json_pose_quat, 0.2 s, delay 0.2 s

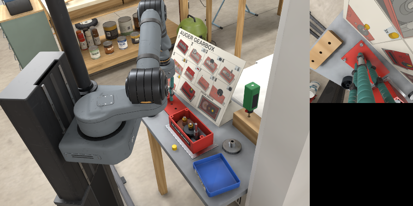R 176 461 882, 0 0 -100, 79 62 0, 32. Base. Camera 392 -555 1722, -21 74 -64, 98 17 -11
{"arm": {"position": [0.176, 0.461, 0.882], "rotation": [0.002, 0.438, 0.899, -0.001], "gripper": 0.032}, "base": [0.000, 0.000, 0.000]}

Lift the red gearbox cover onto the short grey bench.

{"arm": {"position": [0.176, 0.460, 0.882], "gripper": 0.047}}
